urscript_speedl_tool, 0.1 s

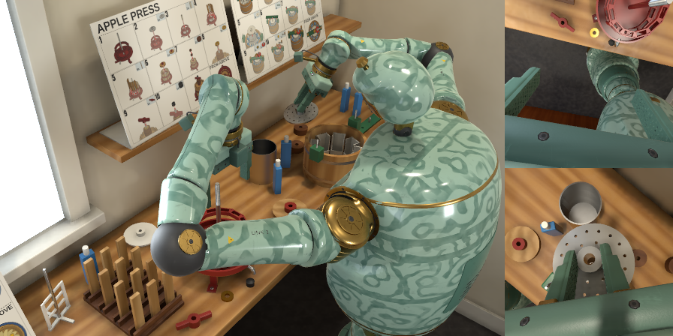R 147 799 1410, -46 89 0, -20 -10 97, 28. L -50 682 863, -1 100 1, 63 0 77, 110. Base. Camera 1057, 0 59 81, 100 -1 0

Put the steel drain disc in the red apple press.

speedl(in_tool([0.168, -0.192, 0.026, 0.40, 0.04, -0.46]), a=5) # right
rq_move(213) # right
speedl(in_tool([0.000, 0.000, 0.000, 0.00, 0.00, 0.00]), a=5) # left
rq_move(0) # left
set_base([0.000, 0.000, 0.00])
